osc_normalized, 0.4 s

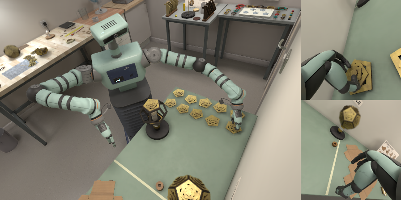R 535 -145 213, 0 0 -100, 98 20 0, 47, tips 13 -1 103, 13 80 103, 5 37 63. L 592 538 22, 0 0 -100, -97 25 0, 12, tips 14 -22 90, 14 -57 91, 5 -37 62. Base. Camera 1026 39 927, -68 7 -73, 27 95 -16

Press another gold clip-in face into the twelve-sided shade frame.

[0.000, 0.000, 0.000, 0.000, 0.000, 0.000, -0.17, 0.000, 0.000, 0.000, 0.000, 0.000, 0.000, 0.000, 0.000, 0.000, 0.001, -0.004, -0.034, 0.000, 0.000, 0.000, 0.68, 0.000, 0.000, 0.000, 0.000, 0.000, 0.000, 0.000, 0.000, 0.000, 0.000, 0.000, 0.000]
